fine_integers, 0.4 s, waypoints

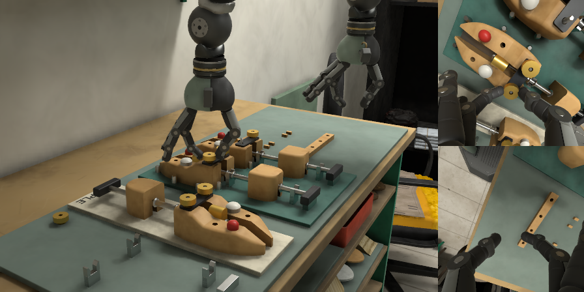R 379 -282 1037, 0 0 -100, 85 52 0, 31, tips 0 -25 145, 23 102 130, 0 23 146, -23 103 129. L 541 60 989, 1 0 -100, -86 -51 -1, 20, tips 0 20 145, 23 -86 142, 0 -18 146, -23 -78 145. Base. Camera 52 790 1320, 51 -79 -34, -84 -54 1
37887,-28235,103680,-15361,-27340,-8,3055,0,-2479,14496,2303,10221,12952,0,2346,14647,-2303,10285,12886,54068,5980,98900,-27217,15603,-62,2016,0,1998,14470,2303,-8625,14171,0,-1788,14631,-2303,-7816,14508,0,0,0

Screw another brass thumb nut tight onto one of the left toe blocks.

37894,-28257,103668,-15363,-27340,-9,3088,0,-2521,14506,2303,10162,12958,0,2358,14642,-2303,10276,12896,54094,6002,99066,-30477,7628,19,2284,0,2194,14486,2303,-8617,14177,0,-1875,14621,-2303,-7868,14503,2,4,1
